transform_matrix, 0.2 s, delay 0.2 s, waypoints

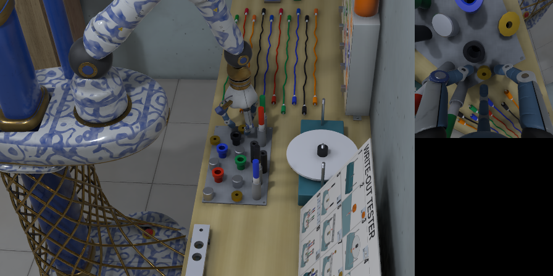R 434 75 30, 1 0 -100, -40 92 -1, 43, tips 0 -30 147, 26 15 147, -26 15 147. Base. Camera 544 -1331 1302, -11 72 -68, 99 8 -7
matrix: -0.916 -0.401 0.014 0.434 -0.401 0.916 0.000 0.075 -0.013 -0.006 -1.000 0.030; gripper: 0.043; thumb: 0.000 -0.030 0.147; index: 0.026 0.015 0.147; middle: -0.026 0.015 0.147
base: 0.000 0.000 0.000

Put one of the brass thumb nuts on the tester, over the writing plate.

matrix: -0.918 -0.397 0.009 0.434 -0.397 0.918 0.001 0.076 -0.009 -0.003 -1.000 0.027; index: 0.026 0.014 0.147
